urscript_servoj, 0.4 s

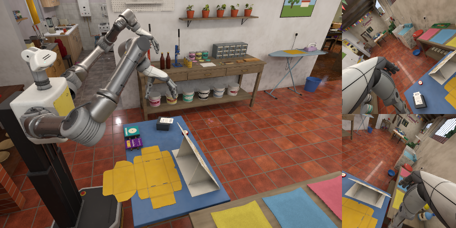R joints 96 63 -47 85 -102 99 -139, 638 -208 1433, 0 0 -100, 100 0 0, 104, tips 9 -10 133, 25 112 135, 7 113 135, -11 113 131. L joints 103 78 -54 106 92 -97 52, 602 303 1496, 0 0 -100, -100 0 0, 104, tips 9 10 133, 25 -112 135, 6 -113 135, -11 -113 131. Torso joints 832. Base. Camera 587 -974 1821, 11 83 -54, 99 -13 0
servoj([1.6758, 1.0978, -0.8149, 1.4917, -1.7821, 1.7274, -2.4255]) # right
rq_move(0) # right
set_thumb([0.009, -0.010, 0.133]) # right
set_index([0.025, 0.112, 0.135]) # right
set_middle([0.007, 0.113, 0.135]) # right
set_ring([-0.011, 0.113, 0.131]) # right
servoj([1.7949, 1.3656, -0.9459, 1.8428, 1.6066, -1.6888, 0.9102]) # left
rq_move(0) # left
set_thumb([0.009, 0.010, 0.133]) # left
set_index([0.025, -0.112, 0.135]) # left
set_middle([0.006, -0.113, 0.135]) # left
set_ring([-0.011, -0.113, 0.131]) # left
set_torso([0.832])
set_base([0.000, 0.000, 0.0000])

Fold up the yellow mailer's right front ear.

servoj([1.6777, 1.0954, -0.8160, 1.4915, -1.7832, 1.7289, -2.4239]) # right
servoj([1.7931, 1.3681, -0.9453, 1.8426, 1.6075, -1.6871, 0.9082]) # left
set_base([0.013, -0.075, -0.0015])
